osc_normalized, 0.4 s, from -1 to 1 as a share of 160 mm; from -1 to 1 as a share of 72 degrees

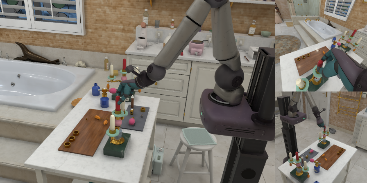R 521 46 1086, 41 26 -88, 58 -82 3, 4, tips 16 35 123, 15 64 125, 6 45 63, -10 43 56, -22 42 51. Base. Camera 311 981 1602, 12 -89 -44, -99 -15 4

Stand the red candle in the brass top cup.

[0.005, 0.000, 0.027, 0.000, 0.000, 0.000, 1.00, 0.000, 0.000, 0.000, 0.000, 0.000, 0.000, 0.000, 0.000, 0.000, 0.000, 0.000, 0.000, 0.000, 0.000, 0.000, 0.000, 0.000, 0.000]
